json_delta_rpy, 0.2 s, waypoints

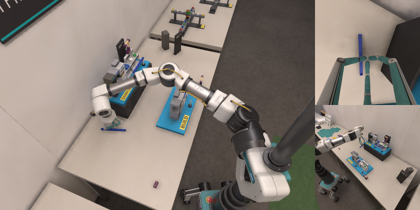R 682 -410 35, 2 -25 -97, -60 -78 19, 7, tips 0 -10 200, 8 5 199, -9 5 199. Base. Camera 412 250 1084, 0 -60 -80, -100 4 -3

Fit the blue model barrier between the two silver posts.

{"arm": {"position": {"x": 1.5, "y": 4.4, "z": 3.8}, "rotation": {"roll": 5.9, "pitch": -1.5, "yaw": -13.1}, "thumb": {"thumb_x": 0.0, "thumb_y": 0.2, "thumb_z": -0.1}, "index": {"index_x": -0.4, "index_y": -0.1, "index_z": 0.0}, "middle": {"middle_x": 0.0, "middle_y": 0.1, "middle_z": 0.0}}, "base": {"forward": 0.0, "left": -0.1, "turn_left": 0.0}}
